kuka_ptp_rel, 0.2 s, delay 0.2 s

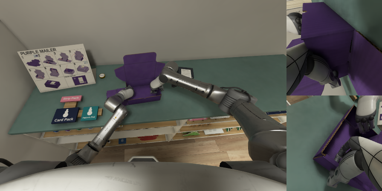R joints 46 34 -59 93 64 -69 -45, 620 -110 37, 20 -26 -94, -15 94 -29, 5, tips 17 35 121, 19 65 121, 7 48 72, -11 46 63. L joints 5 11 -30 98 -5 -29 -57, 643 123 43, 86 25 -44, -27 96 3, 0, tips 18 -42 122, 20 -56 123, 7 -49 67, -11 -46 60. Torso joints 866. Base. Head 0 55. Camera 124 0 704, 57 0 -82, 0 -100 0

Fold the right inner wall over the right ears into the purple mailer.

R: PTP_REL {A1 0.11, A2 -0.06, A3 -0.32, A4 0.16, A5 -0.60, A6 -0.20, A7 0.29}
R: GRIP(0.0)
R: SET_thumb({thumb_x 1.1, thumb_y 2.4, thumb_z -1.4})
R: SET_index({index_x 0.1, index_y -0.9, index_z -0.6})
R: SET_ring({ring_x 0.0, ring_y 0.0, ring_z -1.1})
